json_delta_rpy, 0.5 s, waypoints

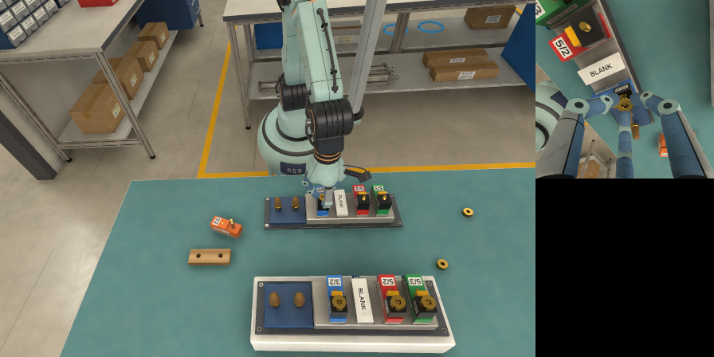R 368 53 109, 0 0 -100, 59 -81 0, 18, tips 0 -17 146, 15 9 146, -14 9 146. Base. Camera 857 -22 758, -65 -8 -76, -3 100 -8

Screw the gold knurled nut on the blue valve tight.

{"arm": {"position": {"x": -0.8, "y": 0.5, "z": 1.0}, "rotation": {"roll": 0.0, "pitch": 0.0, "yaw": -14.7}, "grip": 0.02, "thumb": {"thumb_x": 0.0, "thumb_y": 20.3, "thumb_z": -11.4}, "index": {"index_x": -26.0, "index_y": -16.0, "index_z": -19.0}, "middle": {"middle_x": 23.9, "middle_y": -15.5, "middle_z": -17.5}}}
